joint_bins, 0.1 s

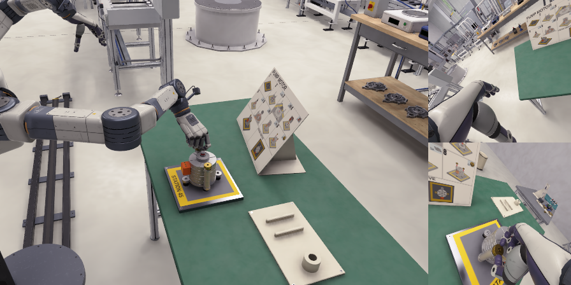R joints 97 58 -102 89 60 -99 115, 574 -459 983, 0 0 -100, 9 -100 0, 10, tips 17 29 106, 18 64 108, 6 45 63, -10 43 56, -22 42 51. L joints 116 34 -79 110 83 -98 74, 494 86 1226, 0 0 -100, -100 0 0, 96, tips 15 12 123, 21 -106 124, 4 -106 125, -13 -107 122, -28 -104 102. Torso joints 695. Camera -127 -1220 1714, 60 58 -56, 71 -70 4

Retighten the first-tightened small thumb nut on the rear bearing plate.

128 128 128 128 128 127 129 0 128 128 128 128 128 128 128 128 128 128 128 128 128 128 128 128 128 128 128 128 128 128 255 128 128 128 128 128 128 128 128 128 128 128 128 128 128 128 128
